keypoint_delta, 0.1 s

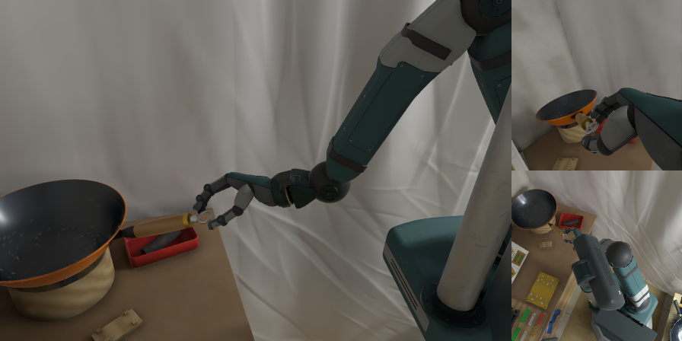R -89 460 589, -75 51 -41, -55 -13 83, 34, tips 15 22 124, 23 72 125, 6 72 125. Base. Camera 1468, 0 52 85, 100 -1 0

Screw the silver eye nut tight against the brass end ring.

R489476479525561555516532523t500500500i500500500m500500500 B500500500
